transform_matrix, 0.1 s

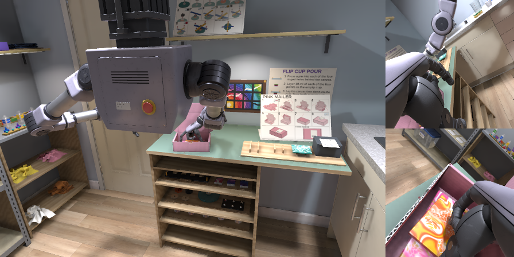R 557 27 852, 0 0 -100, -20 98 0, 74, tips 14 -17 121, 20 32 78, 5 113 124, -11 40 66, -27 38 59. L 290 195 1014, 7 -33 -94, -20 92 -34, 40, tips 15 -9 124, 24 -84 126, 5 -44 74, -11 -40 66, -27 -37 60. Base. Camera -701 -383 1448, 89 29 -36, 29 -96 -4
right matrix: -0.979 -0.204 -0.004 0.557 -0.204 0.979 -0.002 0.027 0.004 -0.002 -1.000 0.852; gripper: 0.074; thumb: 0.014 -0.017 0.121; index: 0.020 0.032 0.078; middle: 0.005 0.113 0.124; ring: -0.011 0.040 0.066; little: -0.027 0.038 0.059
left matrix: -0.977 -0.200 0.072 0.290 -0.212 0.919 -0.332 0.195 0.000 -0.340 -0.940 1.014; gripper: 0.040; thumb: 0.015 -0.009 0.124; index: 0.024 -0.084 0.126; middle: 0.005 -0.044 0.074; ring: -0.011 -0.040 0.066; little: -0.027 -0.037 0.060
base: 0.000 0.000 0.000

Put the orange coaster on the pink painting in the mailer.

right matrix: -0.979 -0.204 -0.004 0.557 -0.204 0.979 -0.006 0.027 0.005 -0.005 -1.000 0.864; gripper: 0.069; thumb: 0.015 -0.014 0.123; middle: 0.005 0.110 0.125; ring: -0.012 0.040 0.065
left matrix: -0.977 -0.200 0.072 0.290 -0.212 0.919 -0.332 0.195 0.001 -0.340 -0.940 1.013; thumb: 0.015 -0.010 0.124
